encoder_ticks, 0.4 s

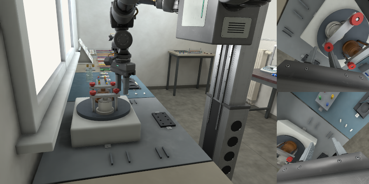R joints 101 38 -118 126 -68 -5 33, 421 -263 246, 0 0 -100, -62 -78 0, 60. L joints 93 7 -116 104 -64 -4 36, 452 68 194, 0 0 -100, 50 -86 1, 38. Torso joints 894. Base. Camera 553 829 454, -21 -92 -33, -98 21 4
3194,2480,704,3476,1277,1988,2421,60,3103,2132,723,3233,1324,2005,2452,38,894,0,0,2048

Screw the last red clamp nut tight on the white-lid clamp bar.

3192,2483,703,3470,1279,1989,2413,60,3112,2173,702,3235,1335,2012,2415,36,894,0,0,2049
